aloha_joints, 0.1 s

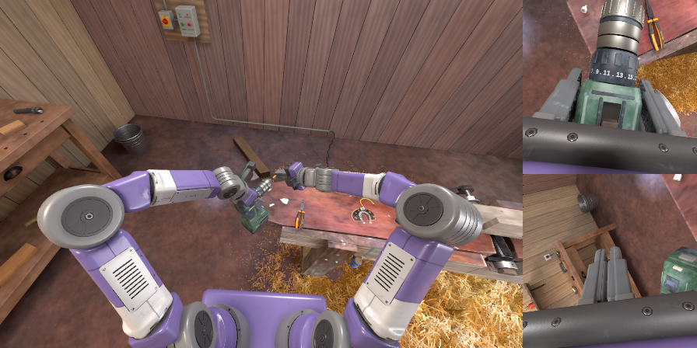R joints 15 32 20 111 73 14 144, 553 -43 1036, 52 63 -57, -37 -44 -82, 5. L joints 19 23 39 124 127 -26 18, 446 54 1024, 36 -30 -89, -64 -77 0, 65. Torso joints 242. Camera 47 4 1675, 62 3 -79, 5 -100 0
[0.330, 0.406, 0.675, 2.163, 2.212, -0.461, 0.306, 0.70, 0.261, 0.562, 0.346, 1.946, 1.273, 0.249, 2.515, 0.05, 0.242]

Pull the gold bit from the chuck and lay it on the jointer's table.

[0.342, 0.389, 0.690, 2.169, 2.229, -0.461, 0.294, 0.59, 0.234, 0.569, 0.292, 1.904, 1.214, 0.287, 2.577, 0.00, 0.242]
